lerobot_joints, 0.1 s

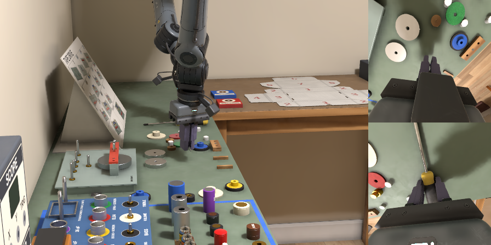R joints 28 12 -111 75 -34 -48 -37, 127 -31 14, -1 0 -100, -6 -100 0, 31. L joints 28 55 -113 93 -4 -26 39, 149 292 42, 6 -16 -98, -92 -39 1, 8. Torso joints 715. Base. Camera 268 1793 526, -7 -96 -27, -100 8 -2
{"right_j1.pos": 27.8, "right_j2.pos": 12.2, "right_j3.pos": -111.5, "right_j4.pos": 75.3, "right_j5.pos": -33.9, "right_j6.pos": -48.3, "right_j7.pos": -37.1, "right_grip.pos": 33, "left_j1.pos": 28.4, "left_j2.pos": 55.1, "left_j3.pos": -112.9, "left_j4.pos": 93.4, "left_j5.pos": -3.6, "left_j6.pos": -25.6, "left_j7.pos": 38.6, "left_grip.pos": 8, "t1.pos": 715.4, "forward.pos": 0.0, "left.pos": 0.0, "turn_left.pos": 0.0}

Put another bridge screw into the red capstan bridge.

{"right_j1.pos": 27.8, "right_j2.pos": 12.2, "right_j3.pos": -111.5, "right_j4.pos": 75.2, "right_j5.pos": -33.8, "right_j6.pos": -48.3, "right_j7.pos": -37.2, "right_grip.pos": 0, "left_j1.pos": 25.3, "left_j2.pos": 59.2, "left_j3.pos": -111.3, "left_j4.pos": 91.2, "left_j5.pos": 8.2, "left_j6.pos": -15.6, "left_j7.pos": 47.0, "left_grip.pos": 0, "t1.pos": 715.9, "forward.pos": 0.0, "left.pos": 0.0, "turn_left.pos": 0.0}
